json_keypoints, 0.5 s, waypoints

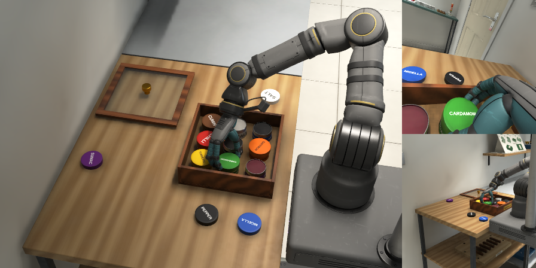R 349 -33 882, -27 30 -91, 64 77 6, 51, tips 13 6 104, 18 70 105, 4 69 105. Base. Camera 233 846 1887, 14 -68 -72, -98 -20 -1
{"arm": {"points": [382.1, -68.9, 991.9, 326.4, -60.5, 880.2, 371.8, -6.3, 884.1], "thumb": [12.7, 6.0, 104.5], "index": [18.0, 69.7, 105.2], "middle": [3.5, 69.0, 105.2]}, "base": [0.0, 0.0, 0.000]}

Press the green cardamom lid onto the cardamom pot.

{"arm": {"points": [382.0, -68.8, 982.9, 331.4, -54.3, 871.6, 366.5, -12.3, 874.6], "thumb": [16.2, 51.4, 90.5], "index": [17.0, 39.6, 97.3], "middle": [4.0, 53.0, 101.4]}, "base": [0.0, 0.1, 0.000]}
